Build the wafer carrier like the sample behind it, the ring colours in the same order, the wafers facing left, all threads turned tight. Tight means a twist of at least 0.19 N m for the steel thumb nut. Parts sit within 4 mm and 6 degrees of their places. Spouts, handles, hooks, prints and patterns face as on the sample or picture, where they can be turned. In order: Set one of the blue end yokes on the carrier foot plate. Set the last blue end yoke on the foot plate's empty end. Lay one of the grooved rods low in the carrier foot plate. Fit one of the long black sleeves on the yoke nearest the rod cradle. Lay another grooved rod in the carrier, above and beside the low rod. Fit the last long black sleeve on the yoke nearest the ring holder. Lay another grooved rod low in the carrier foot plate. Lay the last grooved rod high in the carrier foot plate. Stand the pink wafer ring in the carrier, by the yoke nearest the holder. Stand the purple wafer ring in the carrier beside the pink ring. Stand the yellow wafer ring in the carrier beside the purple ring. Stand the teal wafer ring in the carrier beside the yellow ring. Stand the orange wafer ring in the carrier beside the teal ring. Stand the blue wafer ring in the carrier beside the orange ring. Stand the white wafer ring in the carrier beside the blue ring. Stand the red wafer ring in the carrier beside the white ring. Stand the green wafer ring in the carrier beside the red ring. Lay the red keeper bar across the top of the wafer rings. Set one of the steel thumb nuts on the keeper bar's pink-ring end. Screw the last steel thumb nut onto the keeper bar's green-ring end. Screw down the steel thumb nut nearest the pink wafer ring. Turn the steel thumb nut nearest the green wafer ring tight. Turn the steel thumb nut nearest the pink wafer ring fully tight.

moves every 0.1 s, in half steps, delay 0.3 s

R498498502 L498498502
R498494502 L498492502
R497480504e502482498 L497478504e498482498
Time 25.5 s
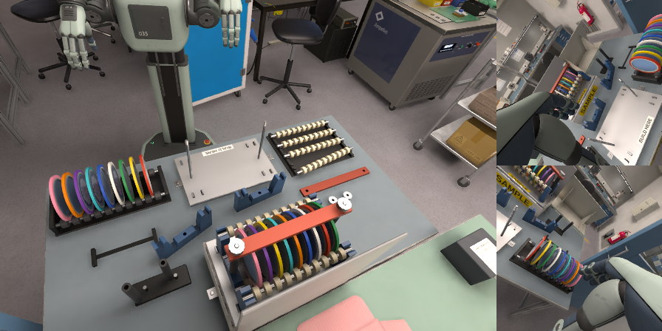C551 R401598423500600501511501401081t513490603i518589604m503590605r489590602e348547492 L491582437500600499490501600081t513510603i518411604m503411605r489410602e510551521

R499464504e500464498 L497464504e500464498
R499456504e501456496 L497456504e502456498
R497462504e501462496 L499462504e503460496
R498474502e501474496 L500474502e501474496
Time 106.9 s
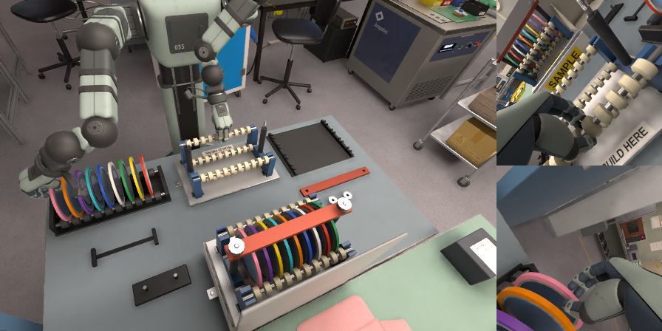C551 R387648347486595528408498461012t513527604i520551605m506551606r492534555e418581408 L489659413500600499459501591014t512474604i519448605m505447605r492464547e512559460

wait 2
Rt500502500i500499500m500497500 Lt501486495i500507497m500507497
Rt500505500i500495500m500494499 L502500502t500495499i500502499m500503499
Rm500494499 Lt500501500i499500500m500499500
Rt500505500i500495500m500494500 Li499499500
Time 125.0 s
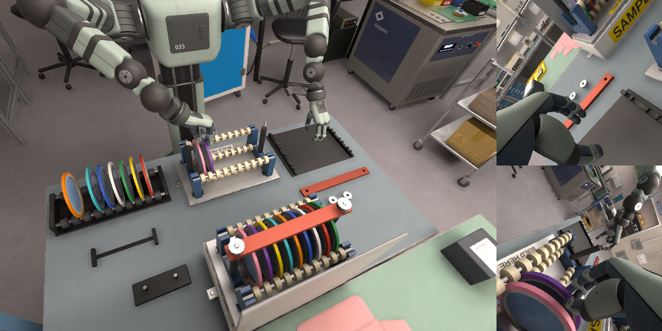C551 R479643394515598486589492544005t513529605i520546606m505546605r492535549e392565413 L569653419500600499459501591041t512487604i520434605m505434605r492466555e565569502

R498466500500516500500t500499500i500502500m500502500
R492454499502532500500t500497500i500504500m500504500
R482456497504546503500t500498500i500504500r500499503
R475462494504560503500t500499500r500499504
R469468489504568501500t500501500r500499505
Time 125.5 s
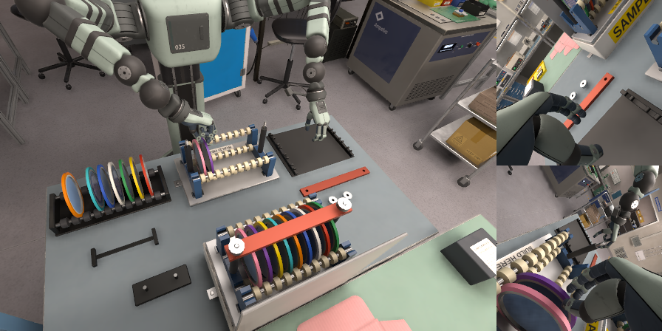C551 R479638393514598485593493537008t513528605i520548606m505548605r492535549e390562416 L569653419500600499460501591041t512487604i520434605m505434605r492466555e565569502

R466472487504570501500m500501500e481478521
R464476484504570501500r500500502
R460484484504572499500
R458490483504572499500r500500501
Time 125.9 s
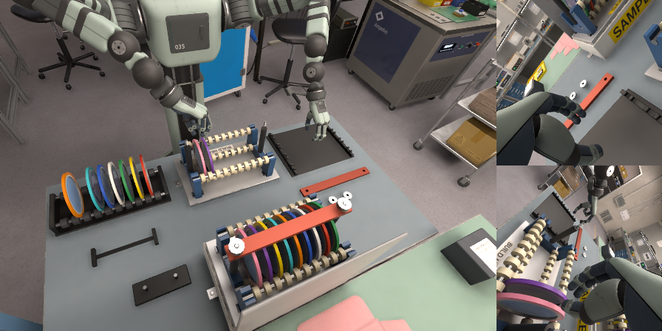C551 R472630391504599484599494486012t513527605i520552606m505551605r492534554e384556421 L569653419500600499459501591041t512487604i520434605m505434605r492466555e565569502

R458496483504572499500
R456500483504572499500
R454502483505572497500
R454502483503570496500
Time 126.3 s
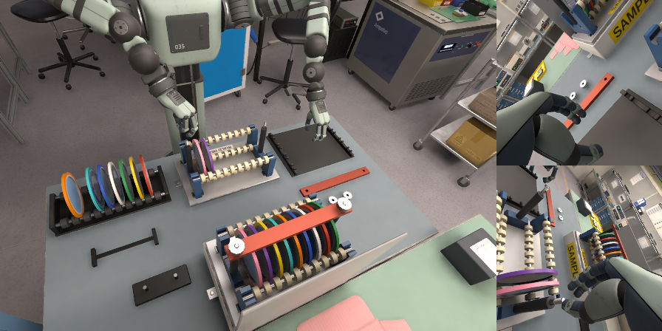C551 R465628387497599486582494443012t513527605i520552606m505552605r492534555e386550425 L569653419500600499460501591041t512487604i520434605m505434605r492466555e565569502

R454502483503570496500
R454504483503572496500e551492500
R456504483503572496500e551498496
R456508483503572494500e552502494
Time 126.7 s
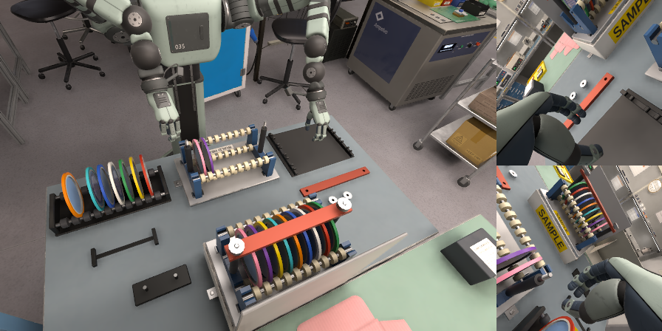C551 R455629383493599492542495410012t513527605i520552606m505552605r492534556e394546428 L569653419500600499459501591041t512487604i520434605m505434605r492466555e565569502

R456512483501572494500e550508490
R456516483499572496500e556508492
R458520483499572496500e563508496
R460520484499572496500e567508500
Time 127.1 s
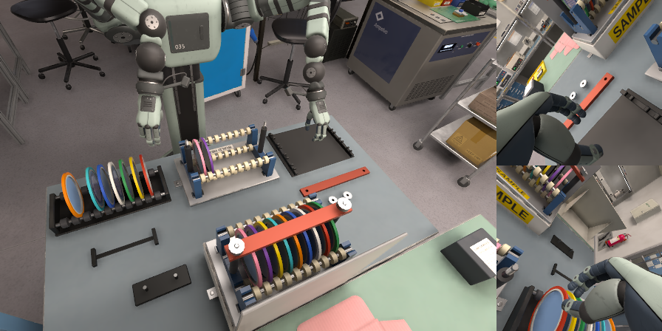C551 R446630379494600498490497401012t513527605i520552606m505552605r492534556e403546427 L569653419500600499460501591041t512487604i520434605m505434605r492466555e565569502

R460522484499570496500e565514498
R460522482499570496500e556524490
R462524484499566496500e549530485
R466526487496558497500e543534484
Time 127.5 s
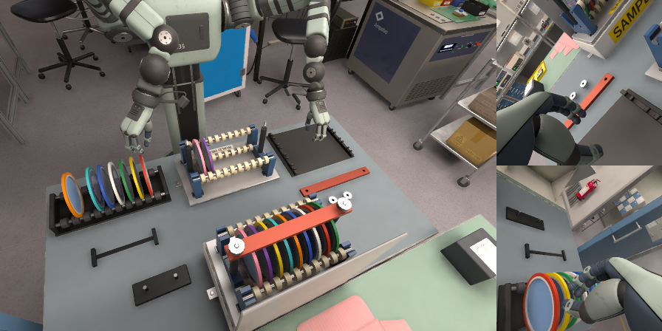C551 R438635375496600500441498419012t513527605i520552606m505552605r492534556e416547427 L569653419500600499460501591041t512487604i520434605m505434605r492466555e565569502

R475526490498542500500e529532482
R483524495498526500500e517528482
R490514498498512500500
hold
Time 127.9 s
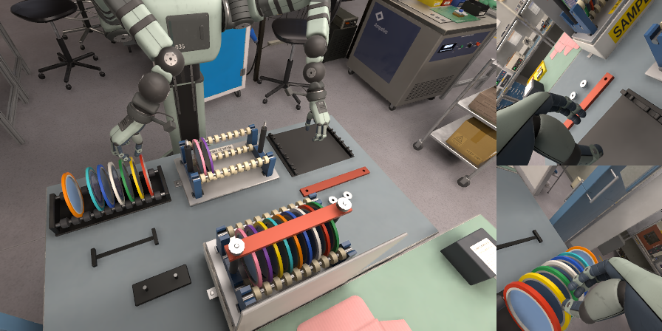C551 R431640371498600500411498454012t513527605i520552606m505552605r492534556e424553424 L569653419500600499460501591041t512487604i520434605m505434605r492466555e565569502

hold
R497504504
R497510504500500498500
R497516504
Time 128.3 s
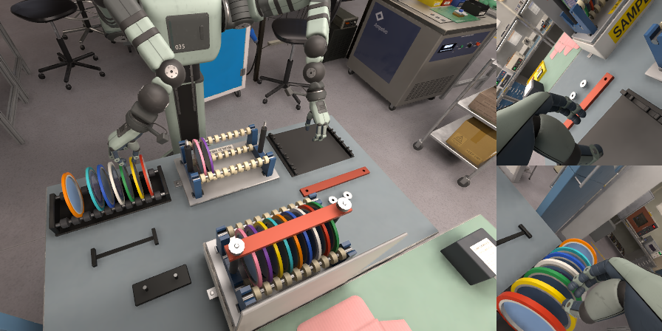C551 R430643371498600499408498462012t513527605i520552606m505552605r492534556e425555423 L569653419500600499460501591041t512487604i520434605m505434605r492466555e565569502

R498516502
R498514502
R498510502
R498506502
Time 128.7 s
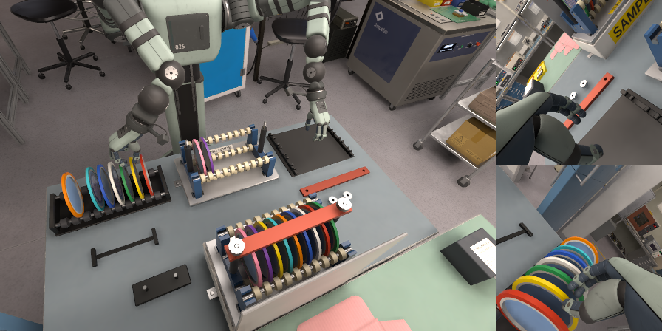C551 R430645371499600500408499462012t513527605i520552606m505552605r492534556e425556422 L569653419500600499459501591041t512487604i520434605m505434605r492466555e565569502

hold
hold
hold
R496504501t500504500i500495500m500497501
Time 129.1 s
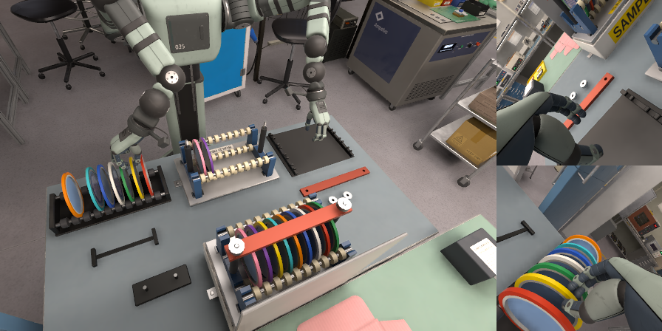C551 R430647371499600499408498462012t513527605i520552606m505551605r492534556e425557421 L569653419500600499460501591041t512487604i520434605m505434605r492466555e565569502

R496506501t500505500i500494500m500496501
Rt500505500i500493499m500496500
Rt500505500i500493499m500495500
R498506502t500504499i499497499m500499500
Rt500507497m500499499r500500498
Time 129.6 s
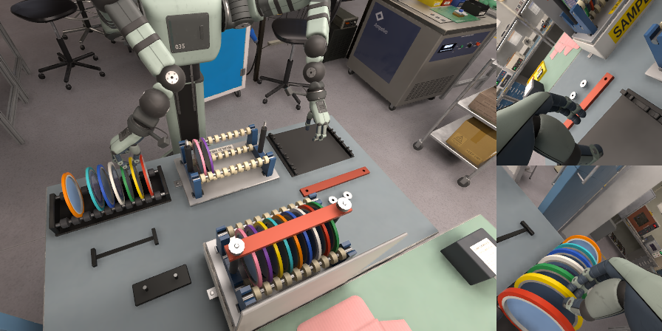C551 R430647371498600499408498462004t513530605i520547606m505547605r492534556e425557421 L569653419500600499460501591041t512487604i520434605m505434605r492466555e565569502

hold
Ri499497499r500500497
R498502502t501506498
R500484502
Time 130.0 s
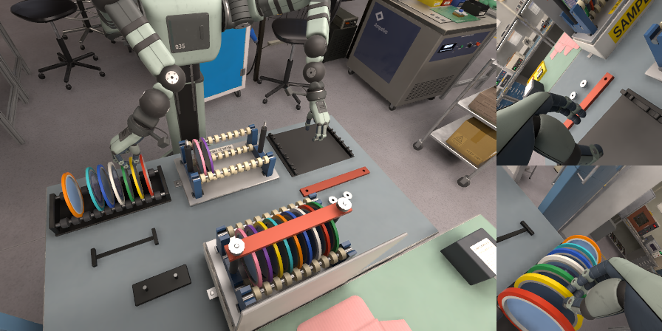C551 R430647371498600499408498462003t513531605i520546606m505546605r492534554e425557421 L569653419500600499460501591041t512487604i520434605m505434605r492466555e565569502

R500462502r500500498
R500438502500498500500e507466531
R499424504500494500500e508458542
R499410504498480500500
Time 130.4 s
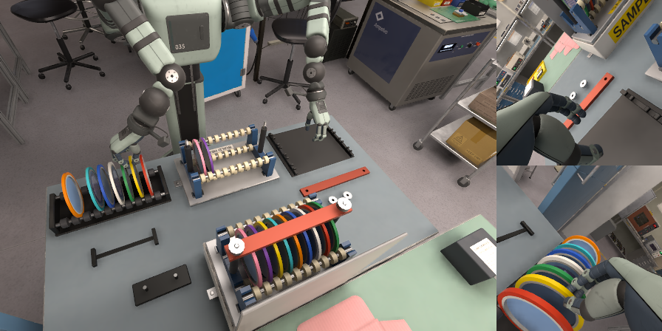C551 R430644371499600500408499462003t513531604i520546606m506547605r492534552e425555423 L569653419500600499460501591041t512487604i520434605m505434605r492466555e565569502

R500402502500464500500r500501499
R504400503500448500500
R511408506500436500500e445446554
R525430510498430500500e443460544
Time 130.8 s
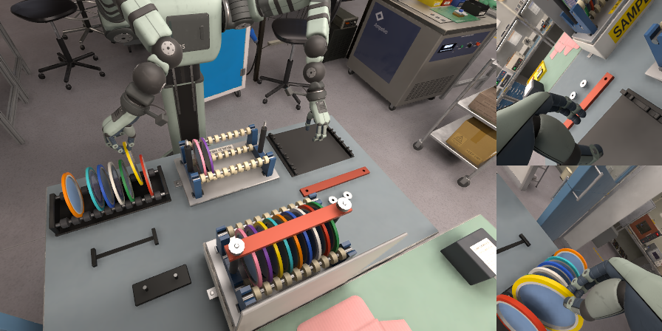C551 R431625371499600499414498449003t513531604i520546606m506547605r492534550e423544433 L569653419500600499459501591041t512487604i520434605m505434605r492466555e565569503

R537452510498430500500
R547468511500430500500
R550474514500428500500
R550478514500428500500
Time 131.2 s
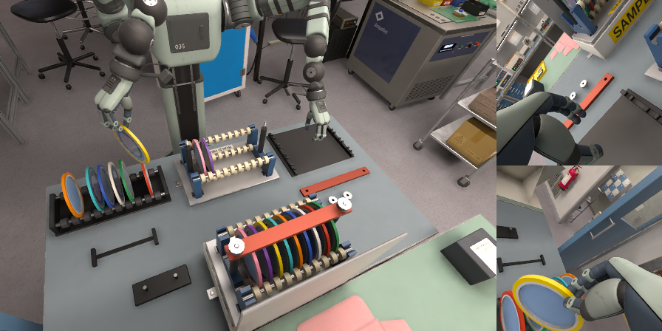C551 R436610373500600497449498414003t513531604i520546606m506547605r492535550e411534444 L568652419500600499460501591041t512487604i520434605m505434605r492466555e565569502

R548478514498430500500
R548478514498430500500
R550476514500428500500
R550478514500428498500
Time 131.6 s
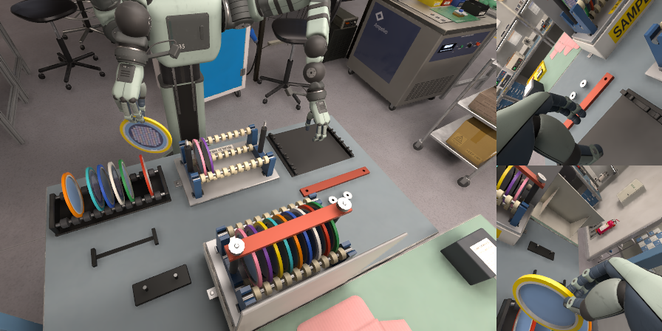C551 R447605375500600497499497400003t513531604i520546606m506547605r492535550e401532448 L569653419500600499460501591041t512487604i520434605m505434605r492466555e565569502

R550480516500428498500
R550484518500430500500
R550486520500430500500
R547490521500428500500
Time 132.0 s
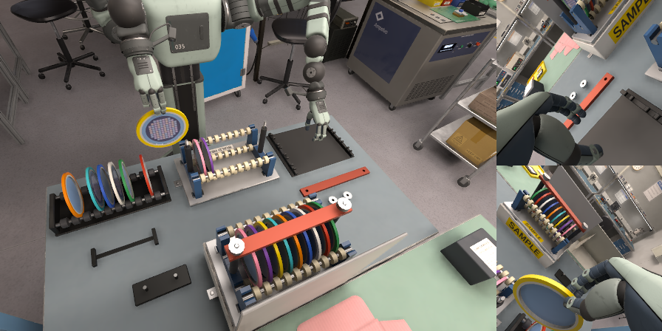C551 R460600379503600498556497417003t513531604i520546606m506547605r492535550e392534446 L569653419500600499460501591041t512487604i520434605m505434605r492466555e565569502

R547494523500428498500
R547500525500428498500
R546504527500430500500
R544508529500430500500
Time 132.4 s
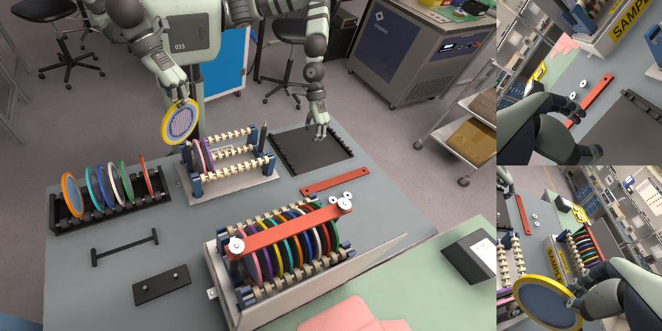C551 R471598384504600499590496457003t513531604i520546606m506547605r492535550e391537440 L569653419500600499460501591041t512487604i520434605m505434605r492466555e565569502

R544512531500430498500
R540522530500432498500
R534534528500438498500
R525558522500452500500
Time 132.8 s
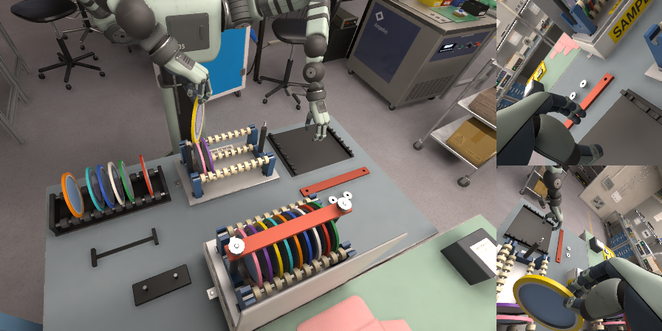C551 R479600389504600501600496501003t513531604i520546606m506547605r492535550e397542431 L569653419500600499460501591041t512487604i520434605m505434605r492466555e565569502

R514582514500468500500
R505600509500480498500
R497606504500488498500e518544462
R496590501e515540470
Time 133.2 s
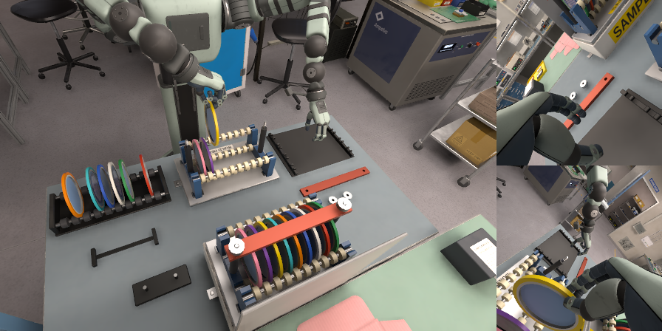C551 R485612393503600502593496537003t513531604i520546606m506547605r492535550e405549424 L569653419500600499460501591041t512487604i520434605m505434605r492466555e565569502

R496564501500498500500e513530480
R497532504e510516489
Re505508495
R498498502498500500500
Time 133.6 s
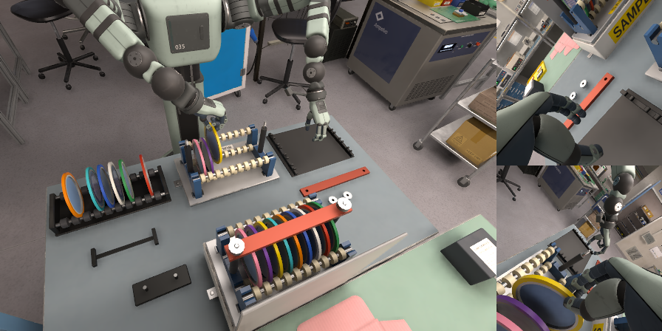C551 R485631393504600503590495542003t513531604i520546606m506547605r492535550e408556418 L569653419500600499460501591041t512487604i520434605m505434605r492466555e565569502

hold
hold
R496502499502504500500
R496504501504506501500
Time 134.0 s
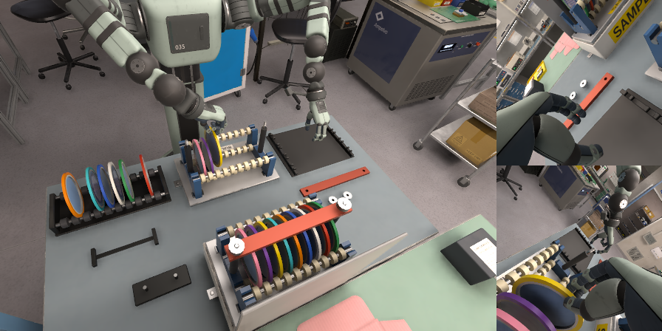C551 R485632394504600503590495543003t513531604i520546606m506547605r492535550e408557418 L569653419500600499459501591041t512487604i520434605m505434605r492466555e565569503

R496510501504508499500
R496514501504508499500
R496518501
R498522502
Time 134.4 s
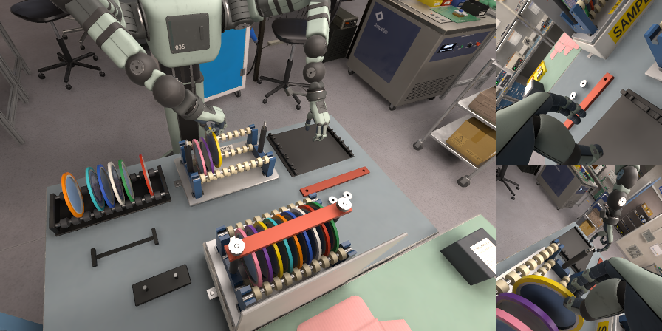C551 R485634394504600505592494539003t513531604i520546606m506547605r492535550e408558417 L569653419500600499460501591041t512487604i520434605m505434605r492466555e565569502

R498524502
R498526502
R498522502
R498516502
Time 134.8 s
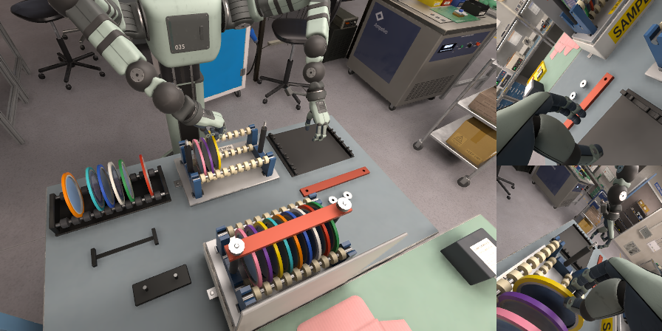C551 R485639393504600506593494537003t513531604i520546606m506547605r492535550e408560416 L569653419500600499460501591041t512487604i520434605m505434605r492466555e565569502

R498508502
R498502502
hold
hold
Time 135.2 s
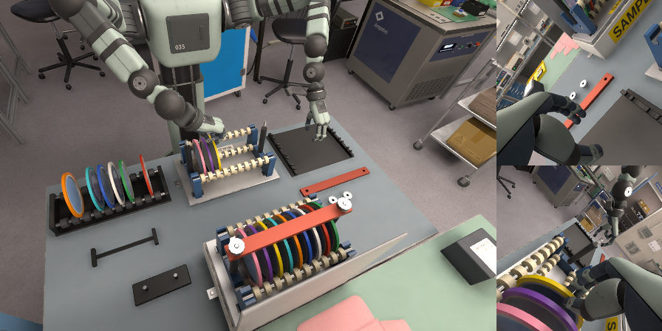C551 R485642393504600506593494537003t513531604i520546606m506547605r492535550e409562415 L569653419500600499460501591041t512487604i520434605m505434605r492466555e565569502

R498500502t501503499i500498499m500499499
Rt500501500i500499500m500499500
R498500502t500499500i500501500m500501500
R496496501
R488482500t500499500i500502500m500502500
R478462497498500500500t500499500m500502500
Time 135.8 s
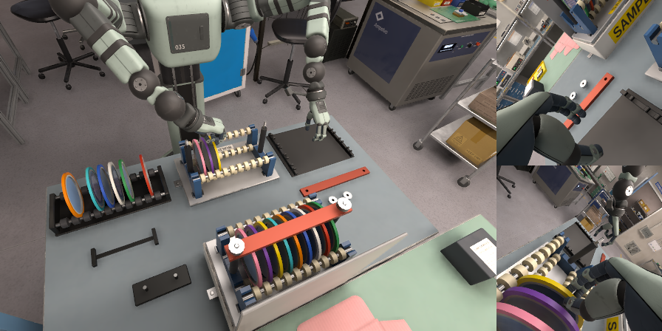C551 R485643393504600506593494537005t513530605i520547606m506548605r492535550e409562415 L569653419500600499459501591041t512487604i520434605m505434605r492466555e565569503

R455446493496500499500t500497500i500503500m500503500
R429436489496500499500t500498500i500504500m500502500r500499503
R410438482494498499500r500499504
R398446476492498499500i500501499r500500504
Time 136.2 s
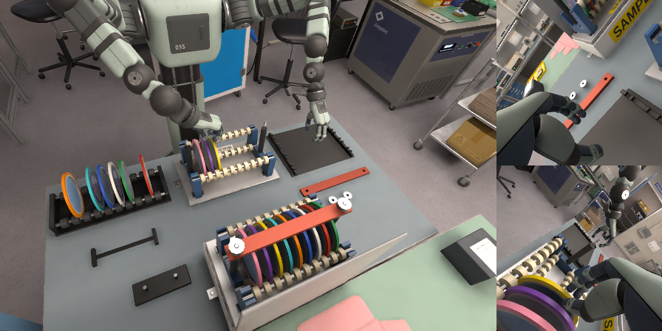C551 R481636392505600504593494537009t513528605i520549606m506550605r492535550e404557417 L569653419500600499460501591041t512487604i520434605m505434605r492466555e565569503

R391468469492500497500r500500503
R388488462492500497500
R387508458492500499500
R387520456492498499500
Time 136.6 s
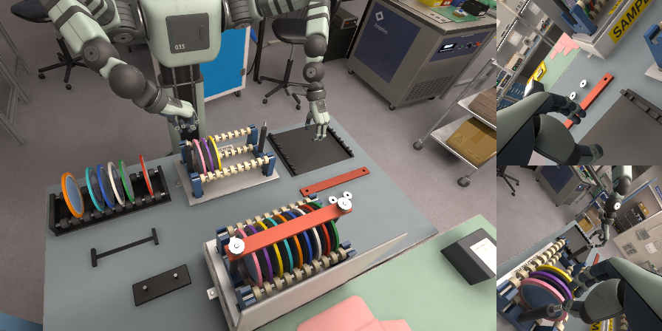C551 R460625387506600499592494538011t513527604i520551605m506551605r492534554e389551424 L569652419500600499460501591041t512487604i520434605m505434605r492466555e565569502

R387526456492498499500e454524497
R386528454492500499500
R388532454492500499500
R389536457492500501500
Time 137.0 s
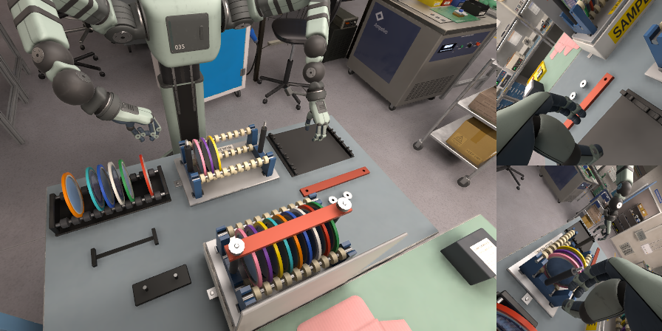C551 R437629377508599493592495539012t513527604i520551605m506551605r492534555e378554425 L569653419500600499460501591041t512487604i520434605m505434605r492466555e565569502

R399538460494498501500
R410538466494498499500
R435534476496500499500
R460528486
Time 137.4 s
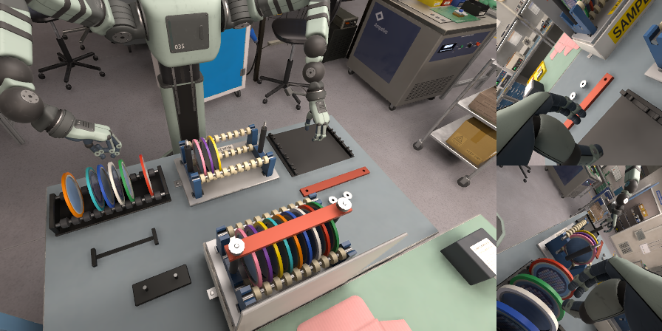C551 R414636366510599488592496540012t513527604i520551605m506551605r492534555e371561423 L568652419500600499460501591041t512487604i520434605m505434605r492466555e565569502

R483516495498500502500
hold
hold
hold
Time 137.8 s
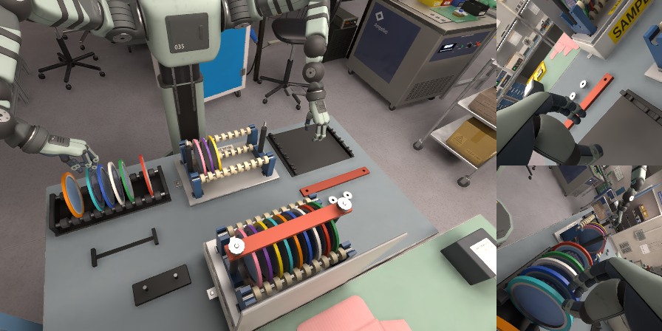C551 R404643362510599486592496540012t513527604i520551605m506551605r492534555e369567421 L568652419500600499460501591041t512487604i520434605m505434605r492466555e565569502

R500498502
hold
R500502502
R499506504500502500500
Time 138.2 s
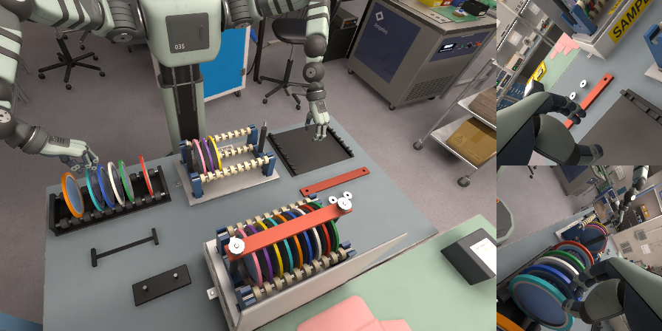C551 R404642362510599486592497540012t513527604i520551605m506551605r492534555e369566421 L568653419500600499460501591041t512487604i520434605m505434605r492466555e565569502

R499512504
R499516504
R499516504
R500512502
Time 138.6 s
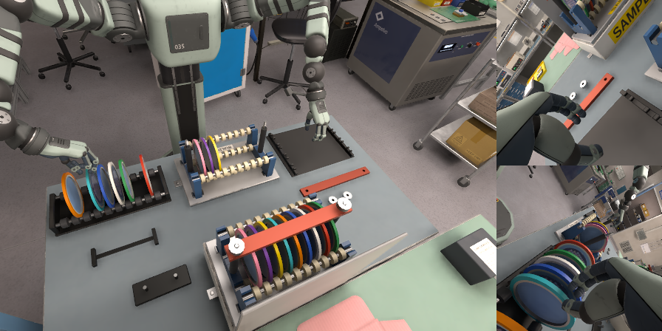C551 R404644362509599486592497539012t513527604i520551605m506551605r492534555e369567421 L568653419500600499460501591041t512487604i520434605m505434605r492466555e565569502

R500508502
hold
hold
Rm500501501
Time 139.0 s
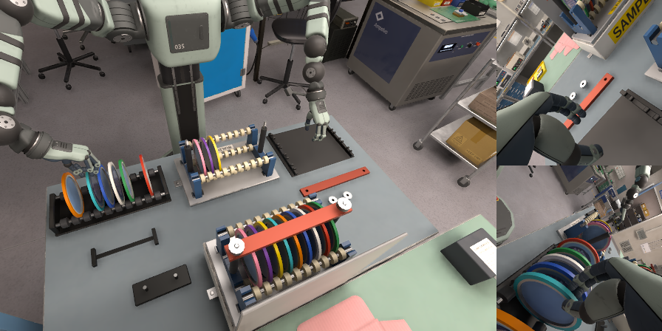C551 R404647362510599486592497540011t513527604i520551605m506551605r492534555e369568420 L568652419500600499460501591041t512487604i520434605m505434605r492466555e565569502

hold
R499504504t500504500i500498501m500498501
Rt500505500i500496500m500496500
Rt500505500i500495500m500495500
R498506502t500505500i500494500m500496500
Rt500500499i500495500m500501500
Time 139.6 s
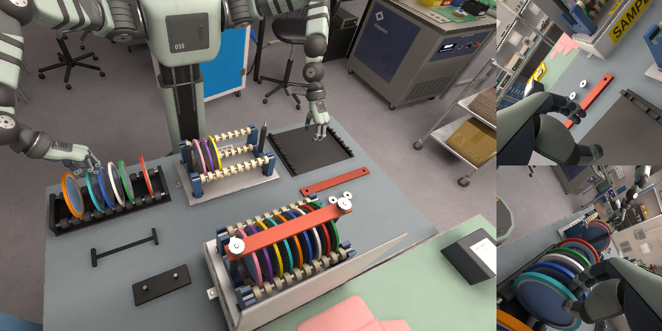C551 R404647362510598486592496540009t513529605i520551606m505549605r492534555e369568420 L568652419500600499460501591041t512487604i520434605m505434605r492466555e565569502

Rt500503499i500497500m500499500
Rt501508497i499498498m500498499r500500499
Rt501509497r500500497
hold
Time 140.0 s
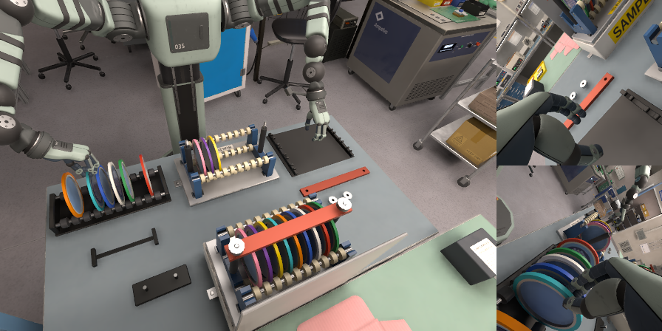C551 R404647362510598486592496540004t512529605i520546606m505546605r492534555e369569420 L568652419500600499460501591041t512487604i520434605m505434605r492466555e565569502

R498494502t501508498
R498474502r500500498
R498450500
R499432504
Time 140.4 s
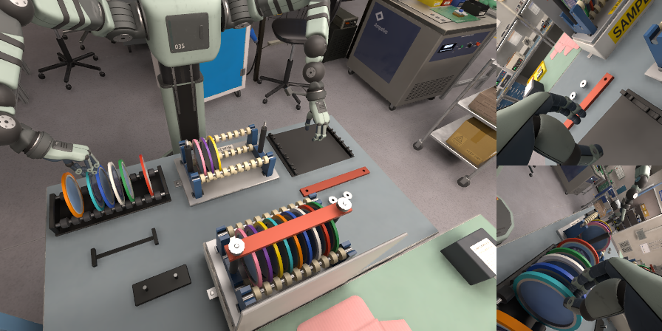C551 R404647362510598486592496540003t513531604i520547605m506547605r492534553e369568420 L568653419500600499460501591041t512487604i520434605m505434605r492466555e565569502

R501416504t500506498i499496499m499496498r500501499
R501404504
R507396505
R521396509500500498500
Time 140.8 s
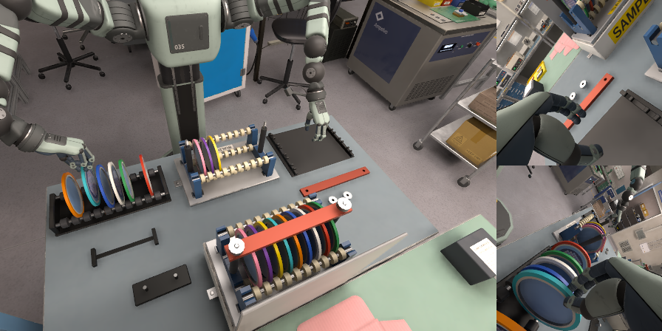C551 R403633362510599486592497539003t513532605i520547605m506547605r492534551e368563424 L568652419500600499460501591041t512487604i520434605m505434605r492466555e565569502

R543408521
R568428533
R591444540500498500500
R606456547
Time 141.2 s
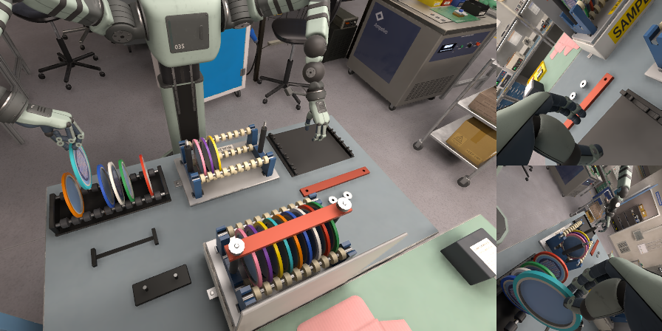C551 R406615363510598486592496539003t512531605i520547605m505547605r492535550e369555429 L568652419500600499459501591041t512487604i520434605m505434605r492466555e565569502

R614464550e524476512
R614468550500500498500e525482506
R614472548
R614478548500498498500
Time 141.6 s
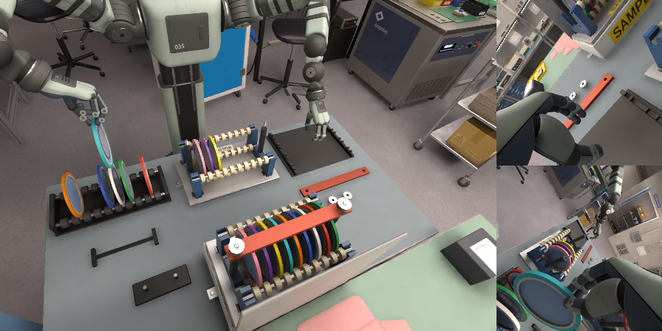C551 R426604371510599486591497540003t512531605i520547605m505547605r492535550e374548434 L568653419500600499459501591041t512487604i520434605m505434605r492466555e565569502

R616486548
R618490547
R618496549500500498500
R616502550
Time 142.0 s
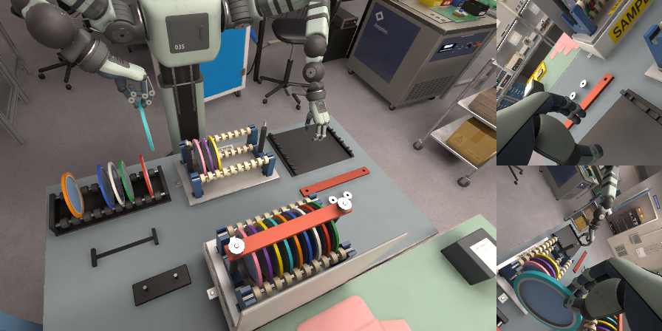C551 R451598382510599486591496541003t512531605i520547605m505547605r492535550e382544434 L568652419500600499459501591041t512487604i520434605m505434605r492466555e565569502

R608512547
R595528541500498498500
R570554531
R541582521
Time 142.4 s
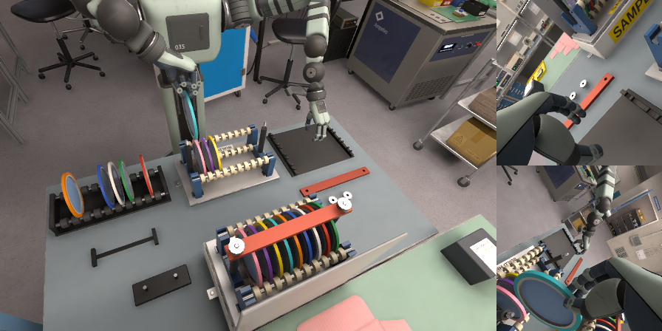C551 R476598392510599487591496541003t512531605i520547605m505547605r492535550e396542432 L569653419500600499459501591041t512487604i520434605m505434605r492466555e565569502

R517600511e524532465
R501610504e518538460
R496600501
R496576501
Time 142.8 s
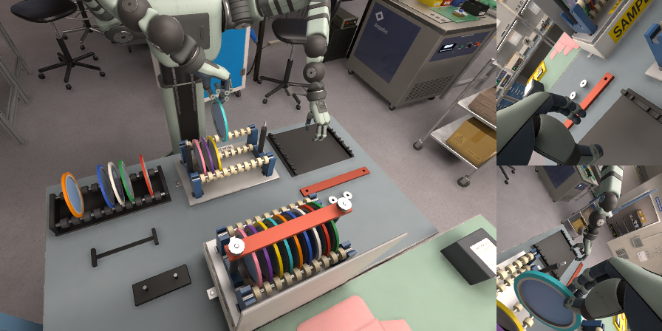C551 R490612398511599487591495542003t512531605i520547605m505547605r492535550e405546427 L569653419500600499459501591041t512487604i520434605m505434605r492466555e565569502

R498546502
R497518504
hold
hold
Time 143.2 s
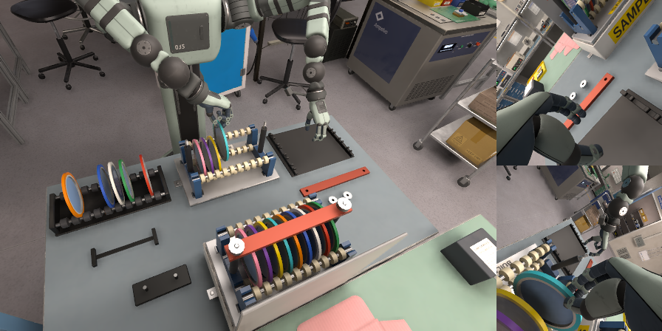C551 R490631398511599487591495542003t512531605i520547605m505547605r492535550e408552422 L569653419500600499460501591041t512487604i520434605m505434605r492466555e565569502

hold
hold
R496502499498500500500
R496506501
